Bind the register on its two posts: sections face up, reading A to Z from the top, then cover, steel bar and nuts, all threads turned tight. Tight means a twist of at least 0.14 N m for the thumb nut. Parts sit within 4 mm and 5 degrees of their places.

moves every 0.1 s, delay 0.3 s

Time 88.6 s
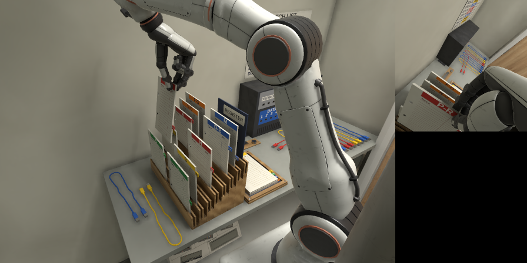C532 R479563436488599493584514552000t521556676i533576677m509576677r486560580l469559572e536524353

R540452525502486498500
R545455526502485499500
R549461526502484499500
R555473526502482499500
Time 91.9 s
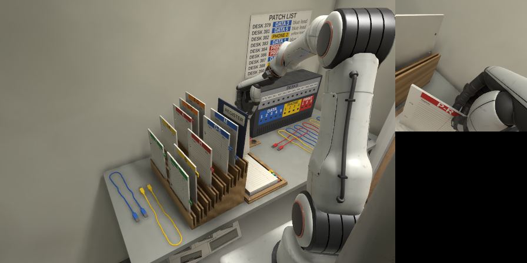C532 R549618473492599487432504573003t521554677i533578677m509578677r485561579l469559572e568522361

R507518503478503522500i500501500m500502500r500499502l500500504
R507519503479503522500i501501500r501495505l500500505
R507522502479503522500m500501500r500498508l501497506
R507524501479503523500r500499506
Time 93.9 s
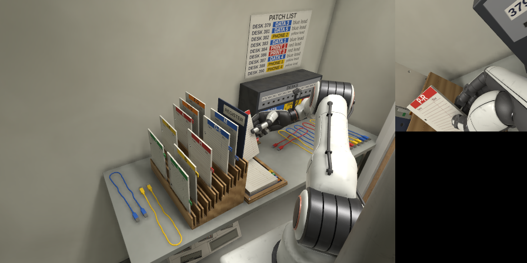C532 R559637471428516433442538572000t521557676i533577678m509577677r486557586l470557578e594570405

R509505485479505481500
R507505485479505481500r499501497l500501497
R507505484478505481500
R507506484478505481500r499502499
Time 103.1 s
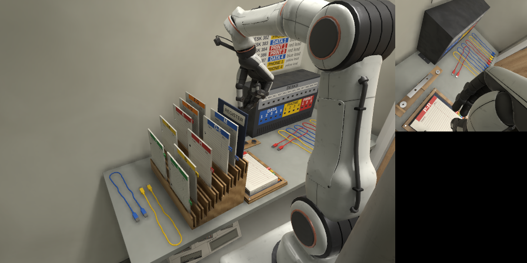C532 R537593454487598484582520553012t521550676i533583678m509584678r486558593l469556584e558517346

R441480484514501479500
R439487485514501479500
R441498488513500481500
R452509492509500485500
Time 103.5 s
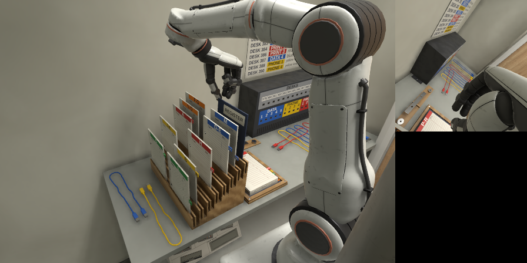C532 R514581448519598508583479552012t521550676i533583678m509584678r486558593l469556584e548519346

R470516496505500491500
R485515499502500496500
R496507500
hold
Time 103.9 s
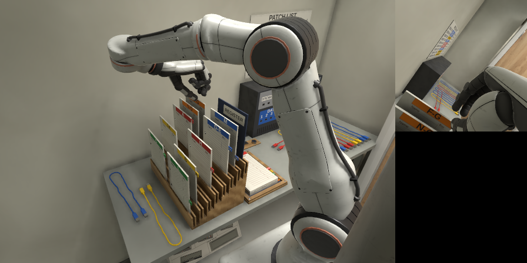C532 R496582445539589523576455546012t521550676i533583678m509583678r486558593l469556584e534524350

hold
hold
hold
R502500500
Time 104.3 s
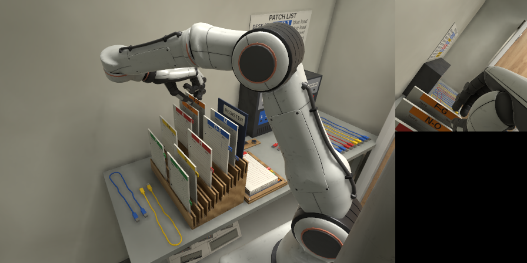C532 R494585445541588524575453546012t521550676i533583678m509583678r486558593l469556584e529526352

R503500500
hold
hold
hold
R502507500
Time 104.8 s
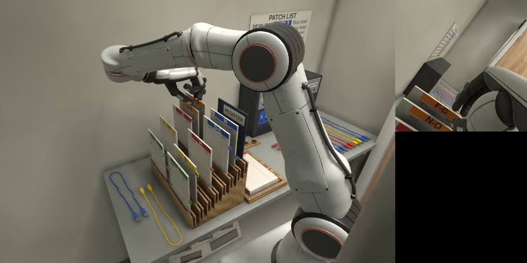C532 R494585445541588524575453546012t521550676i533583678m509583678r486558593l469556584e529526352

R503516500501500501500
R503519500
R502516499
R500513498
R499510498
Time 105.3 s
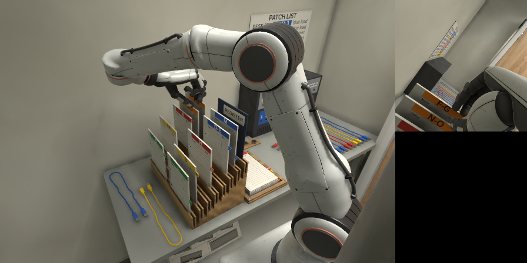C532 R494589445540588524576453546012t521550676i533583678m509583678r486558593l469556584e529527353

R499508498
R500508498t501502500i500498500m500497500
R501506499t501504500i500495500m500495500
Rt500504500m500496500
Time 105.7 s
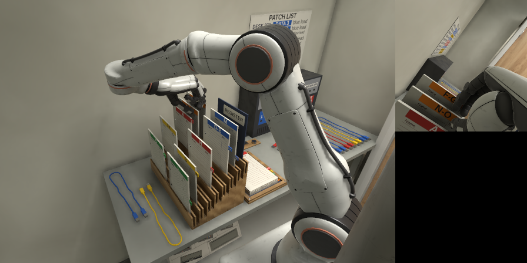C532 R493595445540588525575453545012t521550676i533583678m509584678r486558593l469556584e528527353

Rt500503500i500495500m500495500
Rt500500499i500499500m500499500
Rt501510497i499495498m499495498r500500499l501500498
Rt502521493i498490496m499491495r500500496l501501496
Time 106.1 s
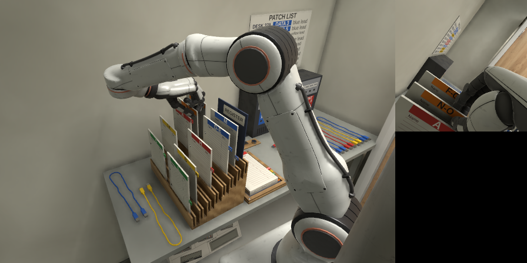C532 R493597445540588524576453546005t521553676i533579678m509580678r486558593l469556584e527528353

Rt503528489i497487494m499487493r500500496
Rt503526490r500500496l501501496
Rt503526490i497486495m499487493r500500496l501501497
Rr500501496l501501497
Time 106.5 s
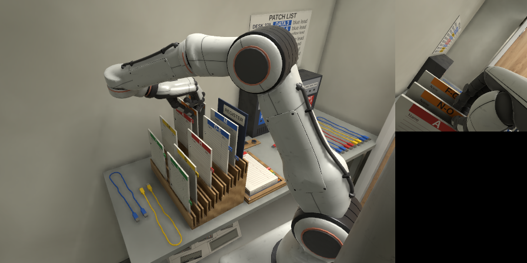C532 R493597445540588524576453546002t521555676i533578678m509578678r486558591l470556582e527528353

Rr500501496l500501497
hold
Rr499501496l500501497
hold
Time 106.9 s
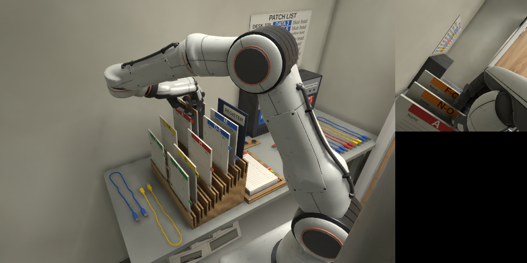C532 R493597444540589524576454546000t521556676i533577678m509578678r486558586l470557578e527528353

R502499500500500501500r499501497l500501497
R504494501497500505500
R507487502493500511500r500502498
R510478503490500519500
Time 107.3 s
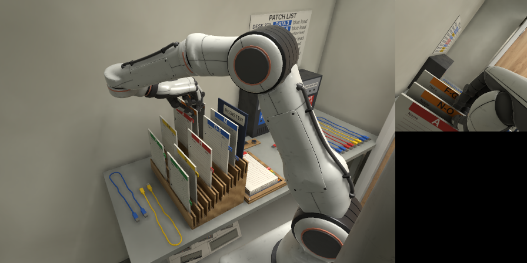C532 R493597444540589524576454546000t521556676i533577678m509578678r486559582l469559574e527528353

R511471504488500523500
R511465505489500520500
R510459505491500516500
R511448506494500512500
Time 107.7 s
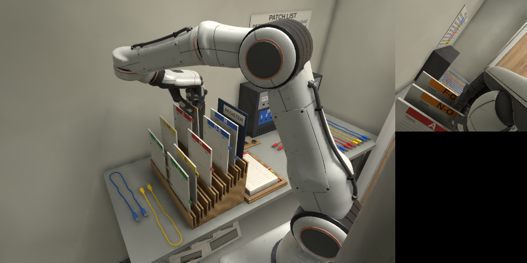C532 R494593445525596515582471549000t521555676i533576678m509576677r486560579l469559572e534524352

R515439507496500509500t503527489i498489495m499490496
R516436507496500507500
R515440507496500507500
R515446508497499506500
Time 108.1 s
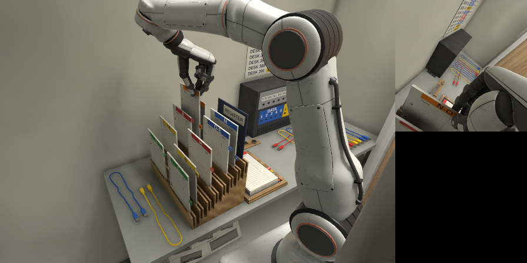C532 R497575447501600500586500552000t521555676i533576678m509576676r486561579l469559572e542521351

R516452507498498504500
R520456508500493501500
R531457511503485497500
R541462514505479494500
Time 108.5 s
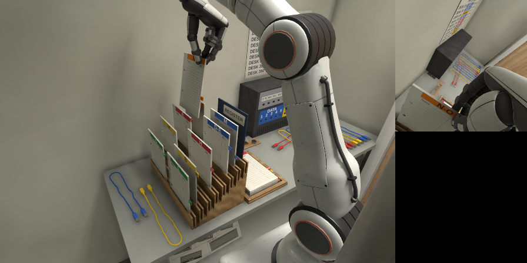C532 R503549450490599494585512552000t521555676i533576677m509576677r486561579l469559572e541524358

R544471515506476494500
R543482518506475495500
R542498521505474498500
R540515523503474500500
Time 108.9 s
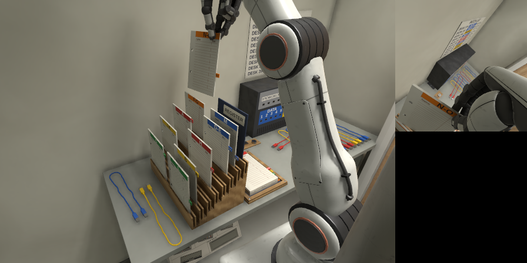C532 R515531455495600495573508568000t521555676i533576677m509576677r486561579l469559572e543525362

R536534522502473501500
R529548519501472501500
R522559513501471501500
R517565508501472502500
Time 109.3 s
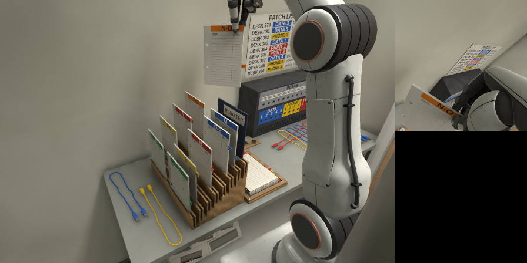C532 R534530465501600497541502591000t521555676i533576677m509576677r486561579l469559572e556519352

R512568504501472502500
R509570502501472501500
R507569500501473501500
R506570498501473501500
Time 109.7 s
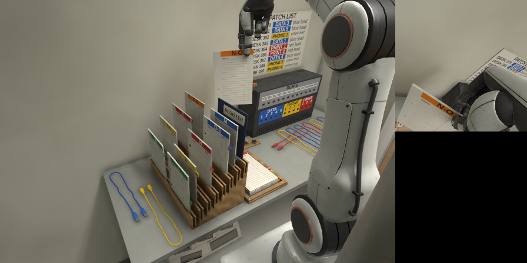C532 R544553472501600496498504600000t521555676i533576677m509576677r486561579l469559572e563517343

R505566498500475501500
R504564498500477501500
R503558498500481502500t504528489m499491496
R503548498500487502500
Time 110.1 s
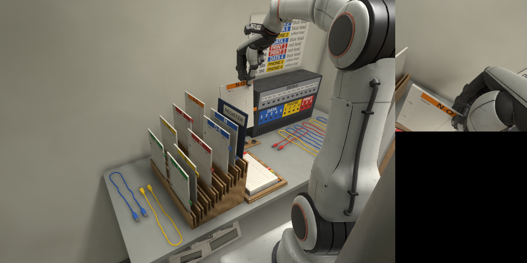C532 R547583473503600497457504590000t521555676i533576677m509576677r486561579l469559572e565517344

R502537498499493501500
R500526498500497500500
R500514498
hold
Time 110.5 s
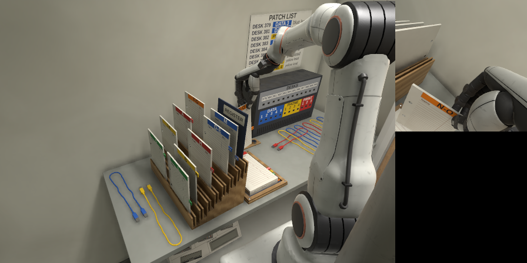C532 R549608473503600498432503574000t521555676i533576677m509576677r486561579l469559572e566519353

hold
hold
hold
hold
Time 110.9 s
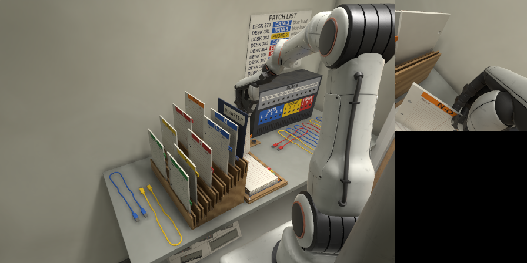C532 R549615473503600498430504572000t521555676i533576677m509576677r486561579l469559572e567520356

R498500498
hold
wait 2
Rt502516495i499494498m499495498
R500501499499500501500t500501500i500499500m500499500
